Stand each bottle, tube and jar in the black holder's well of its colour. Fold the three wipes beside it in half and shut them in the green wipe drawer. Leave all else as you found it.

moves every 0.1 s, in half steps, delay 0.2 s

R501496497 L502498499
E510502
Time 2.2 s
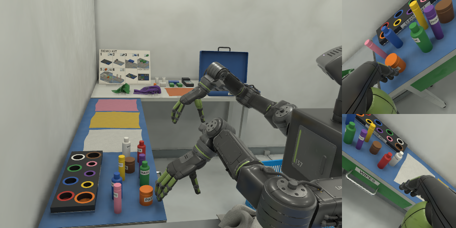C519 R522595515499600500401499483096t515488623i521606624m504606625r487607622l472604602e594581567 L511621428501600500599499517096t515512623i521394624m504394625r487393622l472396602e557579357

R501498497 E536508
E568516
E596522
L502498498 E606524
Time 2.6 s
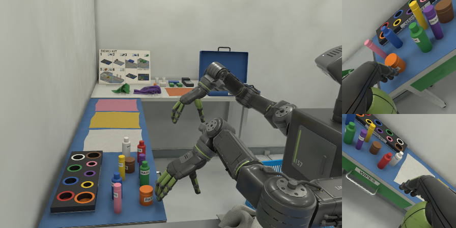C519 R522595515499600500401499483096t515488623i521606624m504606625r487607622l472604602e594581567 L511621428501600500599499517096t515512623i521394624m504394625r487393622l472396602e556579357

E596522
E567516
hold
hold
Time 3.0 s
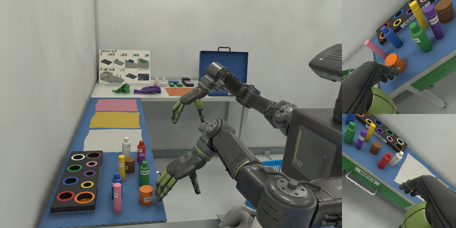C519 R522595515499600500401499483096t515488623i521606624m504606625r487607622l472604602e594581567 L511621428501600500599499517096t515512623i521394624m504394625r487393622l472396602e556579357

hold
hold
hold
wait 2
R502492499e504492501 L502492499
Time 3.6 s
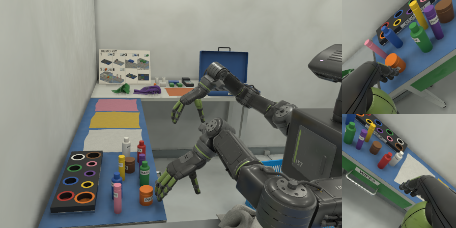C519 R522595515499600500401499483096t515488623i521606624m504606625r487607622l472604602e594581567 L511621428501600500599499517096t515512623i521394624m504394625r487393622l472396602e556579357

R502480499e504480501 L502482499e500484502
R500466498e502466500 L502466499e500468502
R501452496e496462499 L500454498e500458502
R501444496e486468497 L500446498e500452502
R500442498e484470496 L502444499e500450502
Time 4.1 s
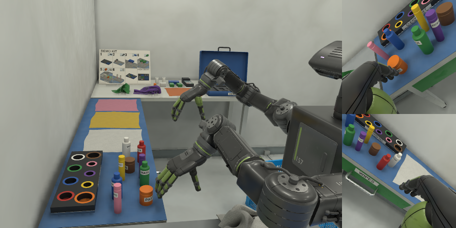C519 R522591515499600500401499483096t515488623i521606624m504606625r487607622l472604602e594578567 L511617428501600500599499517096t515512623i521394624m504394625r487393622l472396602e556576357

R500450498e496460499 L502450499e500454502
R502454499e504454501 L502456499e500456502
R502454499e502454500 L502456499e500456502
R502454499e504454501 L502456499e500456502
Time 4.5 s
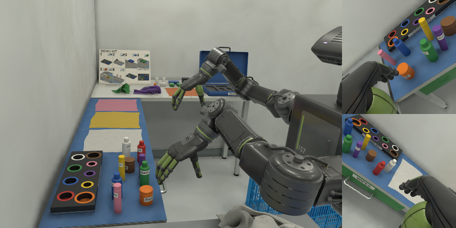C519 R522580515499600500401499483096t515488623i521606624m504606625r487607622l472604602e592571567 L511606428501600500599499517096t515512623i521394624m504394625r487393622l472396602e557565357

R502456499e504454501 L502456499e500458502
R502458499e506456501 L502458499e500460502
R501462496e508454502 L502460499e500462502
R501470496e521440505 L502472499e500468502
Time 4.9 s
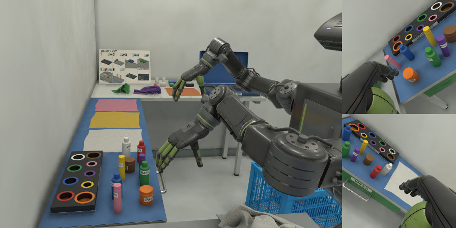C519 R522570515500600500401500483096t515488623i521606624m504606625r487607622l472604602e592561567 L511597428501600500599499517096t515512623i521394624m504394625r487393622l472396602e557556357

L502486499
R502494499
hold
R502494499
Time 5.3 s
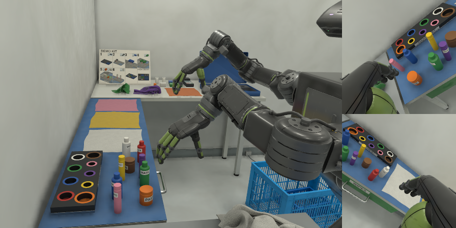C519 R522565515499600500401499483096t515488623i521606624m504606625r487607622l472604602e595551567 L511591428501600500599499517096t515512623i521394624m504394625r487393622l472396602e556549357

hold
hold
B500495500
B500486500
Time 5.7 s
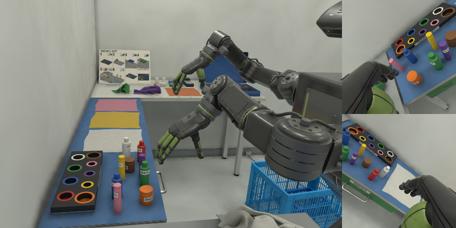C519 R522565515500600500401500483096t515488623i521606624m504606625r487607622l472604602e594551567 L511592428501600500599499517096t515512623i521394624m504394625r487393622l472396602e556550357

B500474500
B500464500
B500455500
B500450500
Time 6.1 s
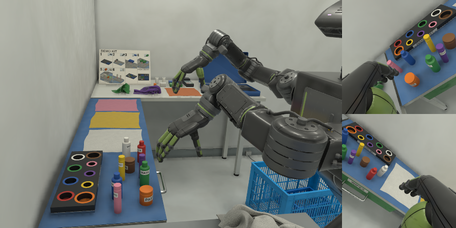C519 R521564519499600500401499483096t515488623i521606624m504606625r487607622l472604602e594551573 L511591432501600501599499517096t515512623i521394624m504394625r487393622l472396602e555549363

B500447500
B500447500
B500450500
B500456500
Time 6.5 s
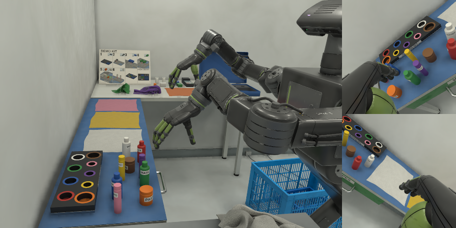C519 R518565541500600500401500483096t515488623i521606624m504606625r487607622l472604602e590551594 L507591455501600500599499517096t515512623i521394624m504394625r487393622l472396602e552549384

B500464500
B500474500
B500486500
B503495500
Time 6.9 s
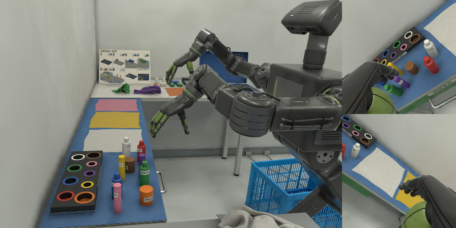C519 R514565561499600500401499483096t515488623i521606624m504606625r487607622l472604602e586552613 L503591474501600500599499517096t515512623i521394624m504394625r487393622l472396602e549549402

B511495500
B524489500
B537482500
B546477500
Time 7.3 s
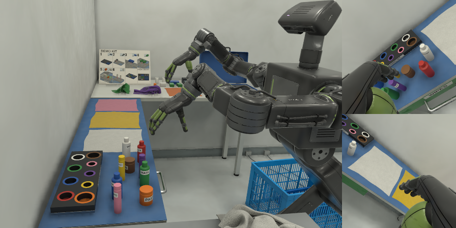C519 R513564564499600500402499483096t515488623i521606624m504606625r487607622l472604602e583552617 L502591477500600500599499517096t515512623i521394624m504394625r487393622l472396602e546550406

B551474500
B552473500
B549475500
L506494493 B542479500
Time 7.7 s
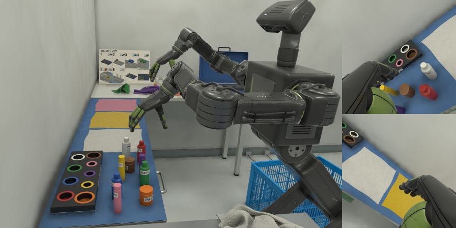C519 R492565571500600500401500483096t515488623i521606624m504606625r487607622l472604602e564551623 L481592484501600500599499517096t515512623i521394624m504394625r487393622l472396602e527550413

B531485500
B518492500
hold
hold
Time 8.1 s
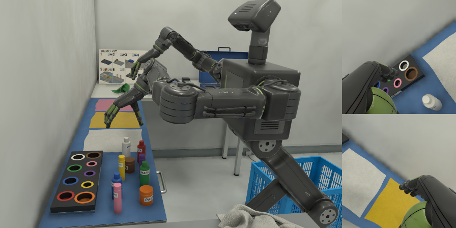C519 R472565577500600500401500483096t515488623i521606624m504606625r487607622l472604602e545551629 L461592490501600500599499517096t515512623i521394624m504394625r487393622l472396602e507549418

hold
hold
hold
hold
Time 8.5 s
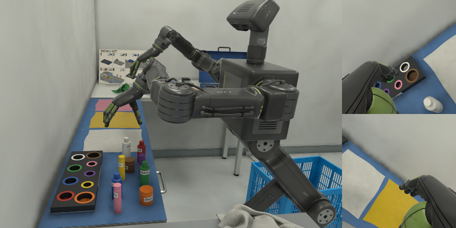C519 R473564576499600500401499483096t515488623i521606624m504606625r487607622l472604602e544551629 L461591489500600500599500517096t515512623i521394624m504394625r487393622l472396602e506549418

hold
hold
R505496497
L502498499
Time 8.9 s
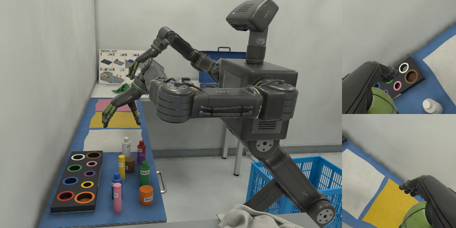C519 R471565577500600500401500483096t515488623i521606624m504606625r487607622l472604602e543551629 L460592490501600500599499517096t515512623i521394624m504394625r487393622l472396602e505549419

Li501500500m501500500r500516501l500505502
Li502500500r500543492l502529507
Li502500500m502500500r502562465l506558491
Lr503547448l507558463
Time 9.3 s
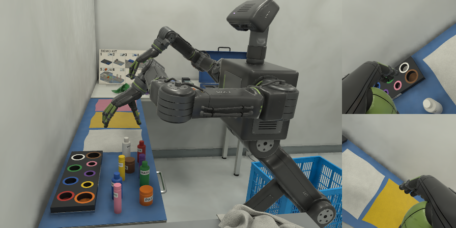C519 R471565577499600500401499483096t515488623i521606624m504606625r487607622l472604602e543551629 L460591490501600500599499517096t515512623i521394624m504394625r487397622l472397603e505549419

Ll505531455
Lr501503481l501507468
Ll500498488
Lt500497501i500504501m500504500r500499496l500499495
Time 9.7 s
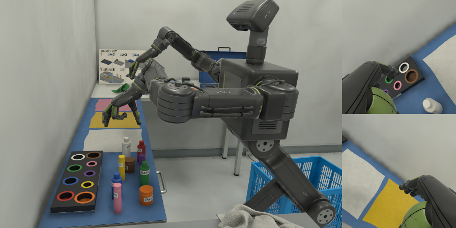C519 R471565577499600500401499483096t515488623i521606624m504606625r487607622l472604602e543551629 L460591490501600500599499517096t515512623i523394624m506394625r490460574l479462573e505549419

L504498483t500488501i500515501m500512500
L505500462m500512500l500500499
L508502444t500488500i501511500m500512500r500500499
L509502432t500489500i501511500m500512500
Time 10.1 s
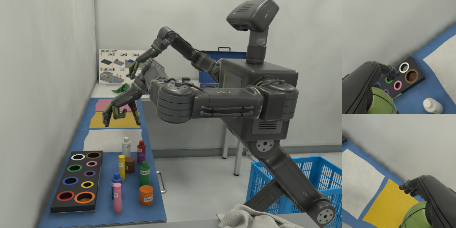C519 R471565577499600500401499483096t515488623i521606624m504606625r487607622l472604602e543551629 L460591489501600500599499517093t515508624i523401626m506399625r490460567l479460560e506549418

L510502426t500487500i500512500m500512500
L511502422500500502500t500492500i500505500
L511506424t500492500i500501500m500503500r500500499l500500499
L509510432t500499500i500503500m500502500l501500500
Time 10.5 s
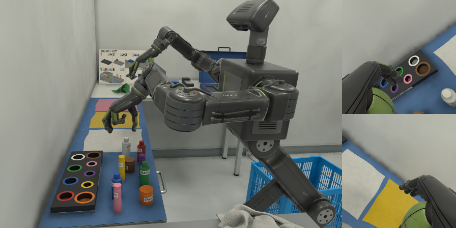C519 R471565577499600500401499483096t515488623i521606624m504606625r487607622l472604602e543551629 L462592475501600500599499517060t515492624i524418626m506415625r490460566l478461560e511550406

L508518444t500497500m500504500
L507526454t500491499i499506499m500506499l500500499
L506528467t500498500i500501500m500502500l500501500
L506526477
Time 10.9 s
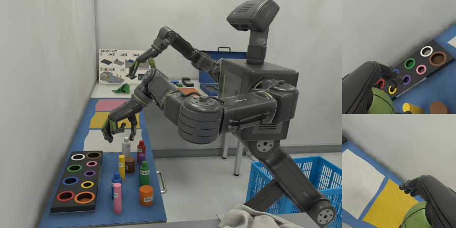C519 R471565577499600500401499483096t515488623i521606624m504606625r487607622l472604602e544551629 L463595461500600500599500517051t515486624i524422626m506420625r490460566l479461559e519552394

L503516486r500500501l500500501
L501504494i500499500
hold
hold
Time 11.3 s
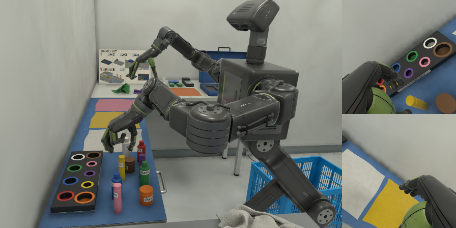C519 R471565577500600500401499483096t515488623i521606624m504606625r487607622l472604602e544551629 L464601455500600500599500517046t515484624i524423626m506422625r490460566l479461559e523555390

hold
hold
L505496497
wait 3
L502516499
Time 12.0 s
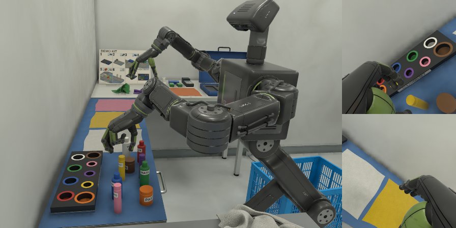C519 R471565577499600500401499483096t515488623i521606624m504606625r487607622l472604602e544551629 L464600455500600500599500517047t515484624i524422625m506422625r490460566l479461560e523555389

L502534500
L504542501
L502540500
L502534500
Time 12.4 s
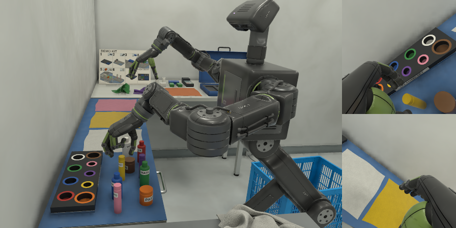C519 R471565577500600500401499483096t515488623i521606624m504606625r487607622l472604602e544551629 L464605455500600500599500517047t515484624i524422625m506422625r490460566l479461560e523557390

L502526500
hold
L502502499
hold
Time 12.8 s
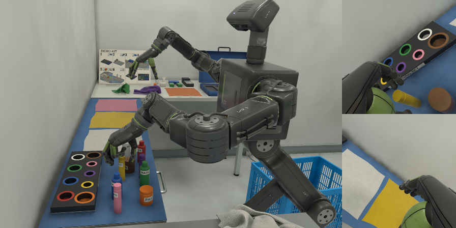C519 R471565577499600500401499483096t515488623i521606624m504606625r487607622l472604602e544551629 L464612456500600500599500517047t515484624i524422625m506422625r490460566l479461560e523561390

L502498499
Lt500495500i500505500m500505500
hold
Lt500495500i500505500m500505500
Lt500496500i500505500m500505500
Lt500496500i500505500m500505500
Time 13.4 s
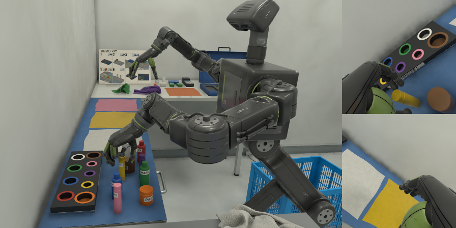C519 R471565577499600500401499483096t515488623i521606624m504606625r487607622l472604602e544551629 L464613456500600500599500517040t515481624i524426625m506426625r490460566l479461560e523561390

Lt500496500i500505500m500505500
Lt500496500i500505500m500505500
Lt500495500i500505500m500505500
Lt500495500i500506500m500505500
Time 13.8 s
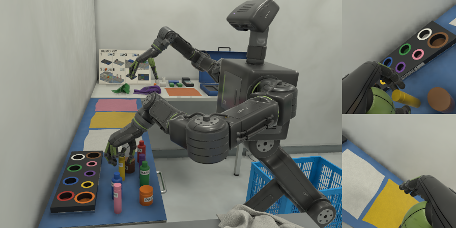C519 R471565577499600500401499483096t515488623i521606624m504606625r487607622l472604602e544551629 L464612456500600500599500517029t515476625i524432626m506432625r490460566l479461560e523561390

Lt500495500i500506500m500505500
Lt500495500i500506500m500505500
Lt499500500m500505500
Li500500499m500505500
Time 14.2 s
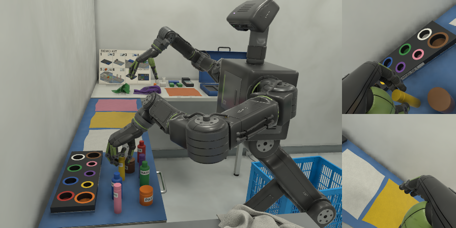C519 R471565577499600500401499483096t515488623i521606624m504606625r487607622l472604602e544551629 L464612456500600500599500517018t515471625i524439626m506438625r490460566l479461560e523561390

Lt500494498i499503499m500501499r500500499l500500499
Lt501487497i499504499m500501498r500500497l500500498
Lt501488497i499505499l501500497
Lt501491498i499506498m500504498r500500497
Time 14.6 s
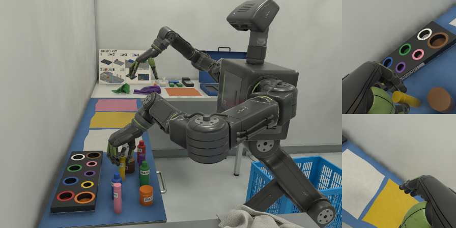C519 R471565577499600500401499483096t515488623i521606624m504606625r487607622l472604602e544551629 L464612456500600500599500517016t515472625i524441625m506442626r490460566l479461560e523561390

Lr500500497l501499497
Lr500500497
Lt502491498r500500497l500500498
Lr500500497l500500498
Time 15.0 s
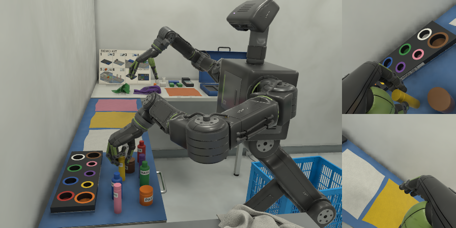C519 R471565577499600500401499483096t515488623i521606624m504606625r487607622l472604602e544551629 L464612456500600500599500517014t515469624i524441626m506440625r490460562l479461556e523561390

L502494499i499506498l500500498
L502478499t502490497r500499498l500499498
L500460498r500499498l500499498
L494446492
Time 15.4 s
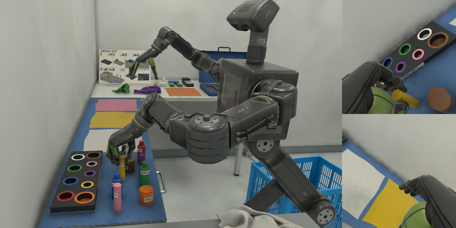C519 R471565577499600500401499483096t515488623i521606624m504606625r487607622l472604602e544551629 L464612456500600500599500517014t515470625i524441626m506441625r491460559l479460553e523561390

L484444483t501489497i499507498r499499499l500499499
L465458466l500499499
L448480454r499499499
L442494450t502489497m500505498r500499499
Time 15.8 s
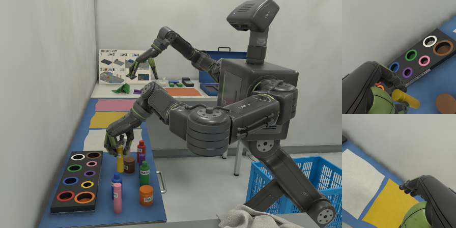C519 R471565577499600500401499483096t515488623i521606624m504606625r487607622l472604602e544551629 L462602454500600500599500517014t515469624i524441626m506441625r490459557l478459552e523556389

L446496453r500498499
L453498457t502488497i498508497
L458498463
L465504468
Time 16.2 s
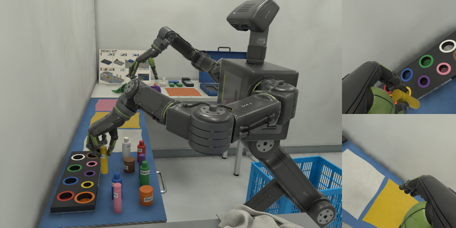C519 R471565577499600500401499483096t515488623i521606624m504606625r487607622l472604602e544551629 L450600445501600500599499517014t515469624i524441626m506441625r490458556l478458551e524555388

L471510474
L484516483
L494518492
L499512496
